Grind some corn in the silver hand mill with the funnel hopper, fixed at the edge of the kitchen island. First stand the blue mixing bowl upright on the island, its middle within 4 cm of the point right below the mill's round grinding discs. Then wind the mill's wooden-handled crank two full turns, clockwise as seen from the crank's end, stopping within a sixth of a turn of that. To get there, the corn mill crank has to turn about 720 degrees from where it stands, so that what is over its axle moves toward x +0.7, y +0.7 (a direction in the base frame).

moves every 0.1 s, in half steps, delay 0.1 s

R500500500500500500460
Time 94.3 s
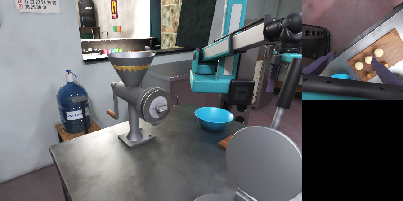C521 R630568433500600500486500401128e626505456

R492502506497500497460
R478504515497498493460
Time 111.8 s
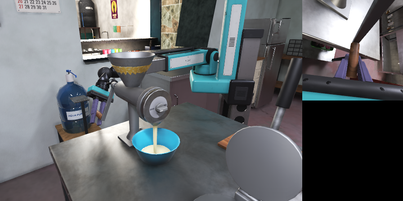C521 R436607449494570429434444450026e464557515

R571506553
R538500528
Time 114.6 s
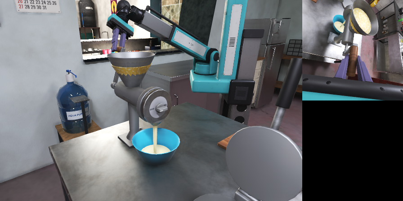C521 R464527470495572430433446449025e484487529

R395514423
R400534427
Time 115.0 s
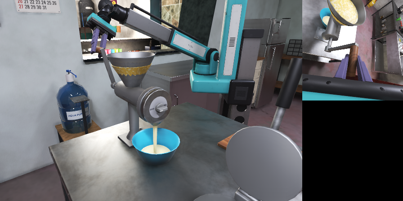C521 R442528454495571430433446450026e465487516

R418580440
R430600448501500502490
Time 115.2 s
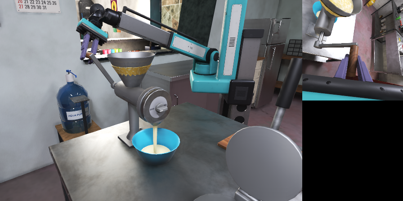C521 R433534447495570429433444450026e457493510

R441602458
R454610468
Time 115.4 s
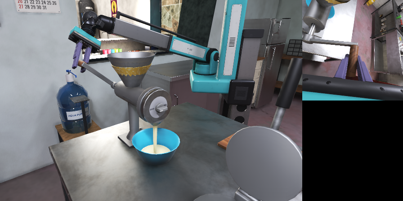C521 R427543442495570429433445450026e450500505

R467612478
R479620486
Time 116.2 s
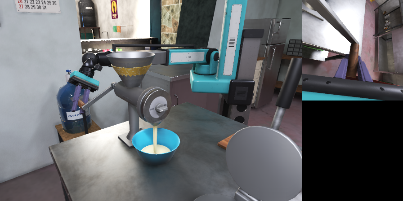C521 R423589439494570429434444450026e448541503

R570586552
R578568558
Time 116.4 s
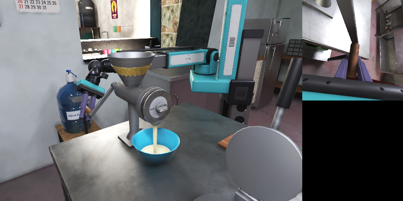C521 R429599444494570429433444450025e454550507

R585550565
R583530562
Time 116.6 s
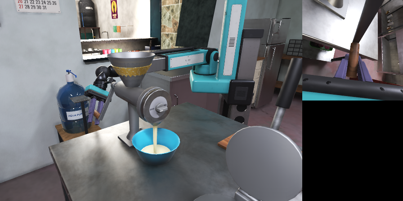C521 R436607449494570429433445450025e461556513

R570514552500500500504
R545504533
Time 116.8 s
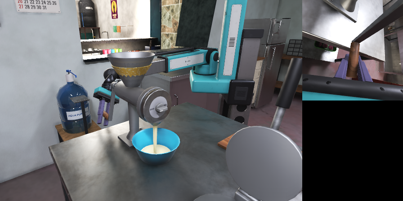C521 R445610456495571429433445450026e470559519

R522500518
R508500507
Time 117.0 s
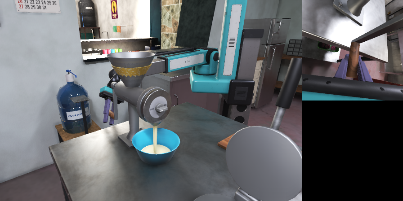C521 R450611459495571429433445450026e474559523

hold
hold
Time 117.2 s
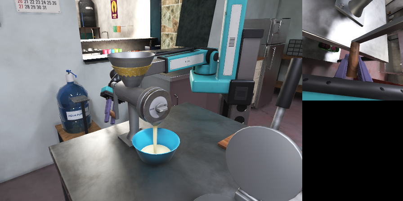C521 R450611460495571429433445450026e475559523

hold
hold
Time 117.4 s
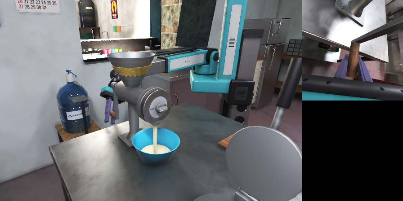C521 R450611460495571429433445450026e475559523

R500492503500500500500
hold
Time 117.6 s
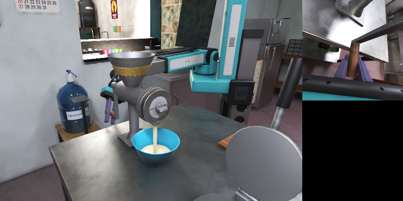C521 R450611460495570429433445450026e475559523

hold
hold
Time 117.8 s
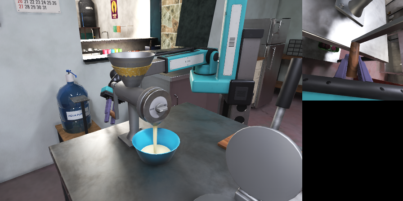C521 R450611460495570429433445450026e475559523

R501490504
hold
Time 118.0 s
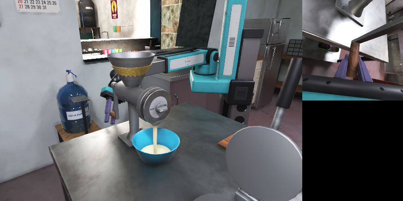C521 R450611460495570429433445450026e475559523

hold
hold
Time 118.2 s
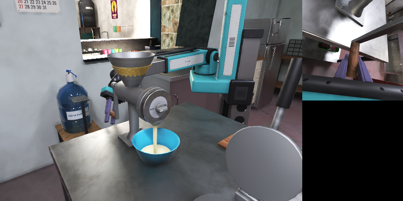C521 R450611460495570429433445450026e475559523

R501498502500500500540
R501498502500500500540
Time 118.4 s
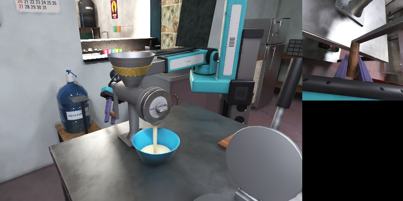C521 R450611460495570429433445450026e475559523

R501498502500500500540
R501498502500500500540
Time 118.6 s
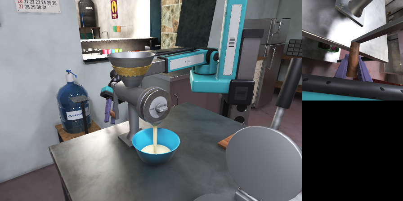C521 R450611460495570429433445450026e475560523

R501498502500500500540
R500500500500500500523
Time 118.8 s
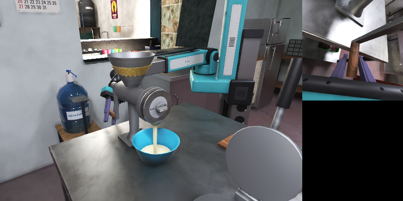C521 R451610460495570429433444450047e475559523

hold
hold
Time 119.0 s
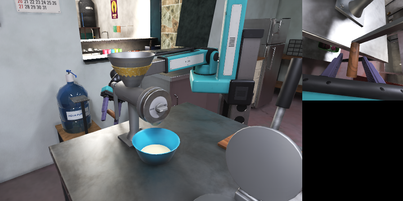C521 R451610460495570429433444450066e475559523

hold
hold
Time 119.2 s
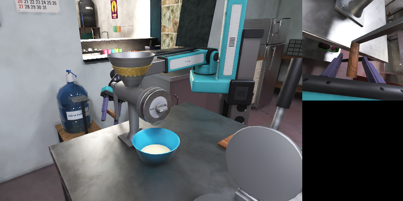C521 R451610460495570429433444450067e475559523

R500498503
R506490511
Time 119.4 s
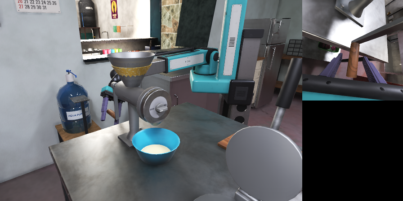C521 R451610460495570429433444450070e475559523

R513474523501500502500
R520450538
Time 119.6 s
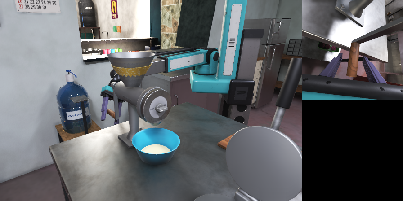C521 R451609461495570429433444450070e476559524

R523432548
R524426552
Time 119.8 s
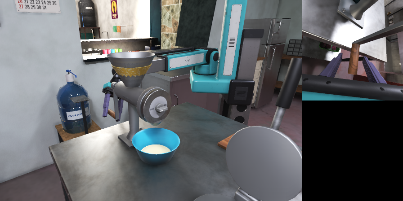C521 R453605464494571429434444450070e478555527

R523430548
R518446535
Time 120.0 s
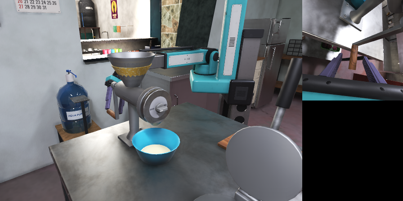C521 R456597470494571429434444450070e481548532

R510466522
R506484511
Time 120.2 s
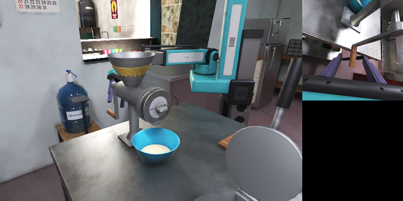C521 R458591474494571429434444450070e483543536

hold
hold
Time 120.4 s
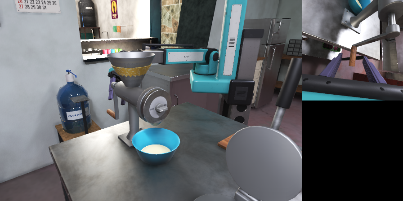C521 R458589476494571429434444450070e484541537

hold
hold
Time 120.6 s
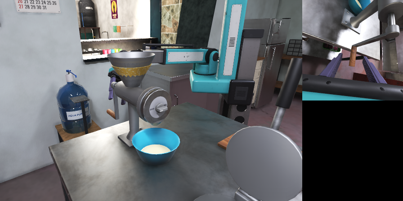C521 R459589476494571429434444450070e484541537

hold
hold
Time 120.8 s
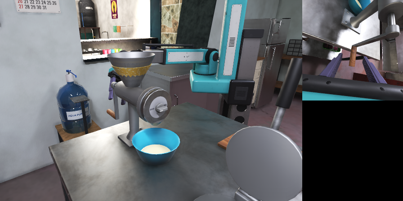C521 R458589475494571429434444450070e484541537

hold
hold
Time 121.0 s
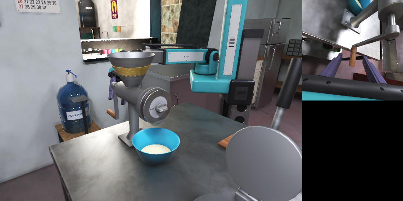C521 R458589475494571429434444450070e484541537

hold
hold
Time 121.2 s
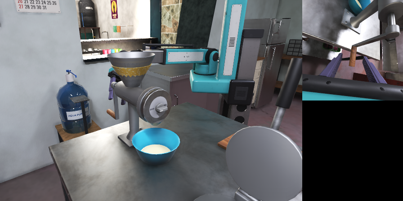C521 R458589475494571429434444450070e484541537

done
